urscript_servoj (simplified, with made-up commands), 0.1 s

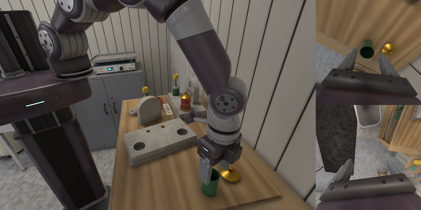R joints -24 3 13 120 0 44 24, 345 -56 348, 0 0 -100, 0 100 0, 94. L joints 32 57 17 73 0 33 -30, 472 446 104, 0 -1 -100, -3 100 -1, 66. Torso joints 837. Base. Camera 635 205 460, -78 41 -48, 50 87 -7
right: servoj([-0.4197, 0.0597, 0.2197, 2.0878, 0.0028, 0.7668, 0.4177])
right: rq_move(0)
left: servoj([0.5539, 0.9878, 0.2975, 1.2683, 0.0044, 0.5801, -0.5267])
left: rq_move(76)
set_torso([0.837])
set_base([0.000, 0.000, 0.0000])

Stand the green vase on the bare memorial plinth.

left: servoj([0.5502, 0.9938, 0.3050, 1.2706, 0.0045, 0.5646, -0.5230])
